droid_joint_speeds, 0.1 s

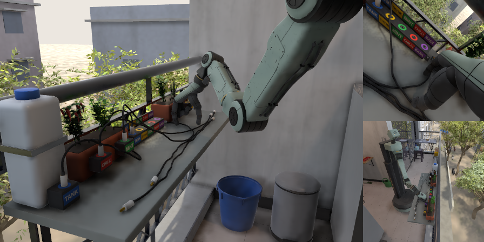R joints 30 34 85 26 -101 -50, 654 -225 26, -10 -6 -99, 87 48 -12, 48, tips 20 10 149, 20 102 150, 8 53 90, -13 48 80. Torso joints 536. Base. Camera -155 613 371, 68 -68 -28, -70 -71 0

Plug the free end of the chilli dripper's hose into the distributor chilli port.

[0.10, 0.11, -0.10, -0.09, -0.19, -0.08, 0.58, 0.000, 0.000, 0.000, 0.000, 0.000, 0.000, 0.000, 0.000, 0.000, 0.000, 0.000, 0.000, 0.000, 0.000, 0.000, 0.00]
